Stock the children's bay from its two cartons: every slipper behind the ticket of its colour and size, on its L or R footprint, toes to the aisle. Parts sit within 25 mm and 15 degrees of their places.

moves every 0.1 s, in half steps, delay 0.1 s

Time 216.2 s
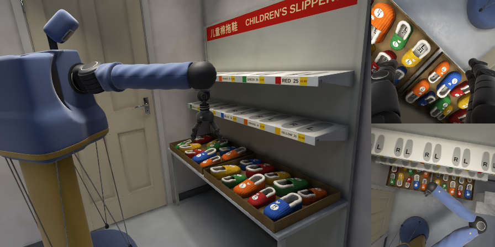C514 R522612592500600501410500543152t500408677i515590678m485590678e512511487

R498496499
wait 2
R496498499
hold
R497498501
R496500502
R496500502501500498500
R497500501503500499500
R497500501
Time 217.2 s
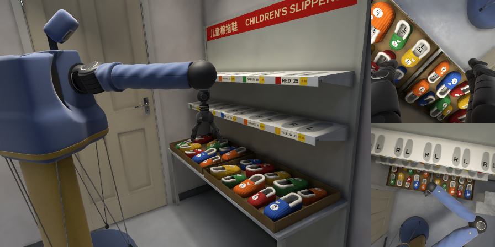C514 R522613593501600501409500543152t500408677i515590678m485590678e512511486

R496500502
R497500505501500498500
R497502505503500499500
R495502504
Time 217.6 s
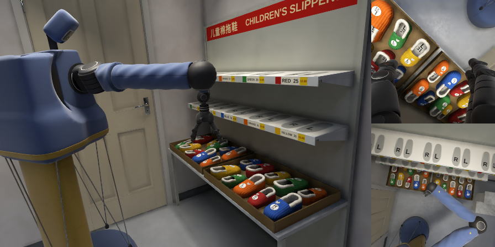C514 R522614594501600502410500543152t500408677i515590678m485590678e512511487

R495502504503500499500e497510498
R497504505e496514495
R497504505503500499500
R497504505503500499500
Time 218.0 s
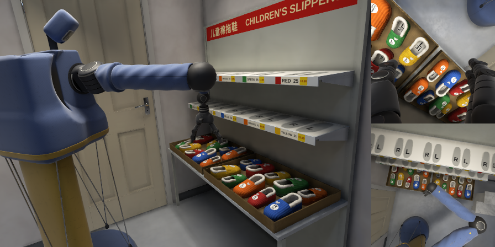C514 R522615595501600504410499543152t500408677i515590678m485590678e512513486

R494504505503500499500
R494504508503500499500
R494506508503500499500
R495506507503500499500e496512495
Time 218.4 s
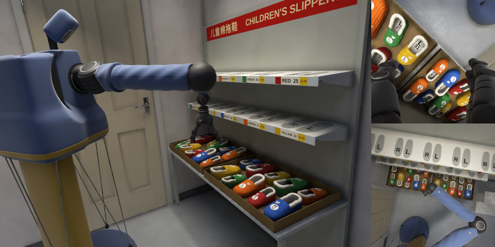C514 R521617596501600506410498543152t500408677i515590678m485590678e512512487

R493506507506500499500e494518491
R493506510e496514492
R493508507503498499500e498510496
R493506510503498499500e498510496
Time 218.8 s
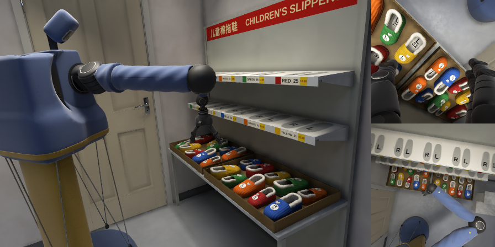C514 R520619598501600508409498542152t500408677i515590678m485590678e512515486

R493508510506500499500e496510495
R492508512e496514495
R490508510504500501500
R493508514506500499500
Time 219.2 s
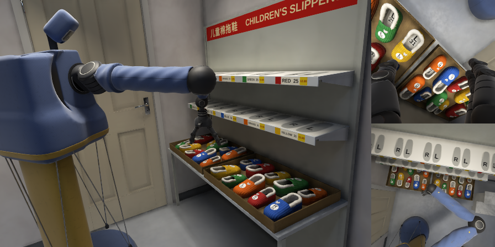C514 R519621601502599511409497542152t500408677i515590678m485590678e512517486

R491510513506500499500e497516498
R491508513e498518499
R491508513506500499500
R490510515506498499500
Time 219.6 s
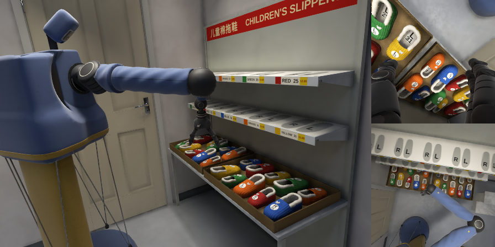C514 R518624604502599514409496542152t500408677i515590678m485590678e512518487

R490510515506498499500e497516498
R490508518506500499500e497520498
R489510516506500502500e497518498
R489510516504500501500e498518496
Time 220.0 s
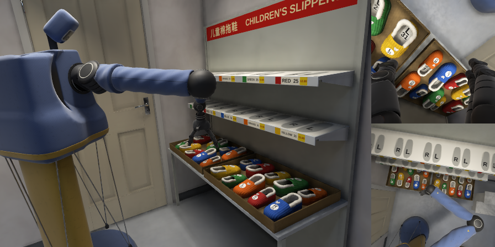C514 R516627608502598518409495541152t500408677i515590678m485590678e512520488

R488508518506500499500e497522498
R486508520506500499500e497524498
R486510520507498500500e496522499
R487510523507498500500e497520501
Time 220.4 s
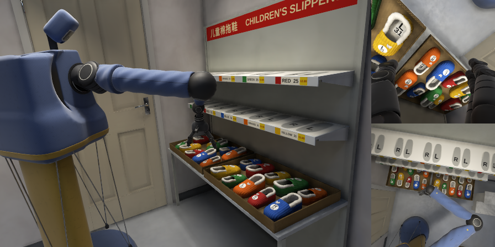C514 R514630612502598522409493541152t500408677i515590678m485590678e512522489

R487510523506500499500e499520502
R487508523506500499500e497526501
R486508524507498500500e496526502
R484510523507498500500e498520503
